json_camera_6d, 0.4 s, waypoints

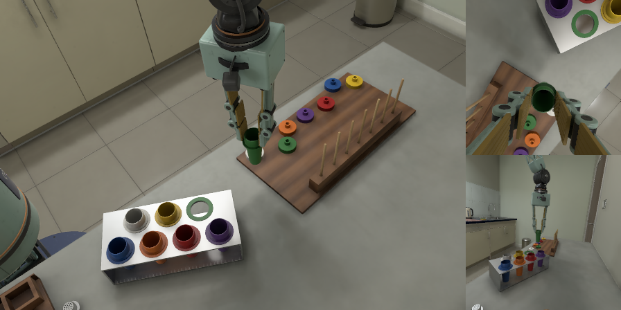R 40 -50 832, 11 60 79, -91 -27 33, 37. Base. Camera 1633, -9 -61 -79
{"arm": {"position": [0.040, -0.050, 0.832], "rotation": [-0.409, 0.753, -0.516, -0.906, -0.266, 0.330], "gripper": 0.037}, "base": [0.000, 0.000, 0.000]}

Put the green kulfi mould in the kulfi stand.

{"arm": {"position": [-0.080, 0.044, 0.784], "rotation": [-0.411, 0.742, -0.529, -0.907, -0.274, 0.320], "gripper": 0.034}, "base": [0.000, 0.000, 0.000]}
